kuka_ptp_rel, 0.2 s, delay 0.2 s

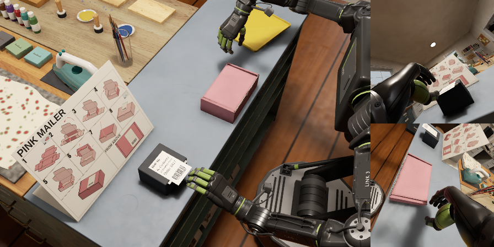R joints 63 43 -45 103 78 -92 -6, 474 -178 995, -11 -15 -98, 55 81 -19, 35, tips 15 22 124, 21 71 125, 4 72 125, -13 72 122, -27 75 109. L joints 106 92 -147 106 80 50 -3, 470 402 970, 86 -26 -44, -42 11 -90, 25, tips 15 -27 124, 21 -67 125, 4 -67 125, -12 -67 122, -27 -70 109. Torso joints 408. Base. Camera 341 941 1955, 18 -59 -79, -96 -28 -1

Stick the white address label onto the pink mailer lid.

R: PTP_REL {A1 0.05, A2 0.11, A3 0.09, A4 0.31, A5 0.10, A6 -0.10, A7 0.20}
L: PTP_REL {A1 -7.36, A2 -6.15, A3 4.53, A4 -4.95, A5 3.16, A6 6.49, A7 -0.04}
L: GRIP(24.8)
